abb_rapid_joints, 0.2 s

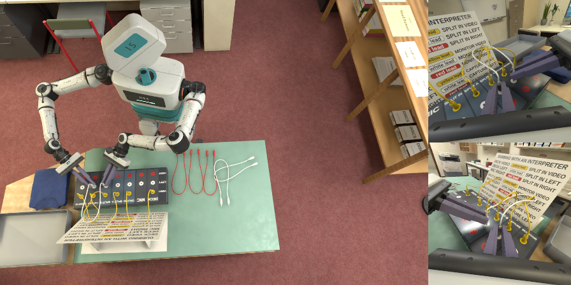R joints 72 65 -78 96 -54 36 -51, 581 -185 94, 46 75 -48, 85 -53 0, 11. L joints 103 2 -113 102 -148 66 106, 557 -120 91, 82 -30 -50, -34 -94 0, 11. Torso joints 356. Base. Camera 779 459 1507, -37 -6 -93, -21 98 2
T_ROB_R: MoveAbsJ [72.4,64.6,-78.3,95.7,-54.4,36.5,-51.3], vmax, fine, tool0;
T_ROB_R: g_MoveTo 10.9;
T_ROB_L: MoveAbsJ [102.9,1.5,-113.3,101.8,-147.8,66.2,106.0], vmax, fine, tool0;
T_ROB_L: g_MoveTo 10.6;
Set_torso [355.5];
Set_base [0.0,0.0,0.0];

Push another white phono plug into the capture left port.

T_ROB_R: MoveAbsJ [70.5,63.8,-78.2,94.4,-53.8,36.0,-53.3], vmax, fine, tool0;
T_ROB_R: g_MoveTo 0.0;
T_ROB_L: MoveAbsJ [101.1,1.1,-114.3,100.7,-149.2,65.8,106.5], vmax, fine, tool0;
T_ROB_L: g_MoveTo 0.1;
Set_base [-0.1,0.0,0.0];
